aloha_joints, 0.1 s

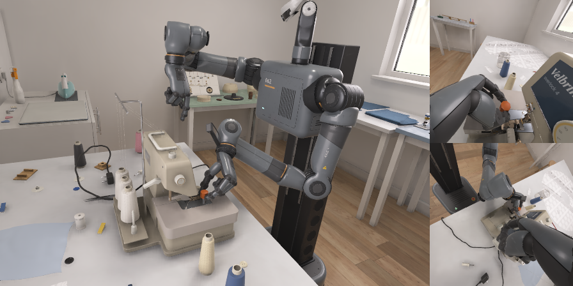R joints 84 53 -53 109 98 -101 -30, 520 -90 1068, 22 -52 -83, -16 82 -55, 0, tips 35 77 95, 30 110 121, 6 40 65, -13 38 60. L joints 7 7 -38 113 -44 -109 142, 509 167 864, 72 3 -69, 18 -97 15, 6, tips 18 -31 123, 25 -62 125, 6 -45 64, -14 -43 56. Torso joints 589. Base. Camera 849 767 1312, -47 -79 -38, -87 49 6
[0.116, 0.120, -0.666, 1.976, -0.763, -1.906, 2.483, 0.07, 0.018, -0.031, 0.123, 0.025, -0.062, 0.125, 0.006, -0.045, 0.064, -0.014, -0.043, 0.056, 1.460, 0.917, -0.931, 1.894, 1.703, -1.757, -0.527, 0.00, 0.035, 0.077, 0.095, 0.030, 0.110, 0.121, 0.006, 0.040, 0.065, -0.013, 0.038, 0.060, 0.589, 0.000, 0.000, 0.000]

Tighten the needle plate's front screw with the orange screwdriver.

[0.065, 0.213, -0.672, 2.069, -0.684, -1.800, 2.409, 0.00, 0.020, -0.043, 0.120, 0.024, -0.052, 0.121, 0.006, -0.045, 0.064, -0.014, -0.043, 0.056, 1.461, 0.915, -0.932, 1.891, 1.702, -1.757, -0.529, 0.00, 0.035, 0.077, 0.094, 0.029, 0.110, 0.121, 0.006, 0.040, 0.065, -0.013, 0.038, 0.060, 0.588, 0.000, 0.000, 0.000]
